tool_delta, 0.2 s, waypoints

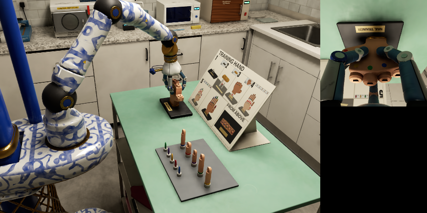R 65 614 1177, 10 99 3, 24 -5 97, 38, tips 0 -20 147, 15 6 146, -38 22 147. Base. Camera 715, 0 52 86, 100 -1 0

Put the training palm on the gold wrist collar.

R499500499500502500544t500477499i528519498m487508500 B500500500
